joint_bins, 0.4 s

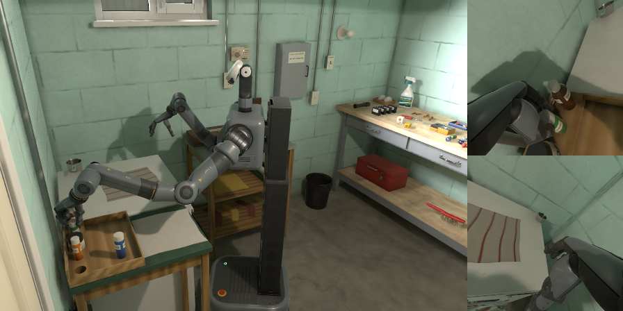R joints 22 22 -2 131 19 -112 21, 518 -251 191, 0 0 -100, 100 0 0, 96, tips 17 -13 122, 29 106 123, 6 107 125, -18 107 121. L joints 38 41 7 68 44 -77 -16, 682 487 107, 1 -1 -100, -99 15 -1, 22, tips 17 -26 123, 25 -65 125, 6 -65 125, -14 -42 56. Torso joints 648. Base. Camera 19 1542 886, 5 -91 -41, -100 -6 1

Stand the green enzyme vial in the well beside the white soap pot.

128 128 128 128 128 128 128 255 128 128 128 128 128 128 128 128 128 128 128 128 125 126 128 127 128 132 127 20 128 128 128 128 128 128 128 128 128 128 128 128 128 128 128 128
